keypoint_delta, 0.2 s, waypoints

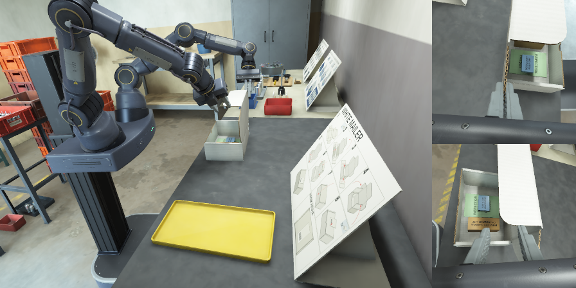R -7 306 890, 36 75 55, 93 -32 -17, 40. L 117 353 1151, -11 79 -61, -98 0 17, 2. Base. Camera 541, -4 46 89, 100 9 0

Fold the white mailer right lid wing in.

R550491444469495507458520509 L501501500503500501494500502 B500500500
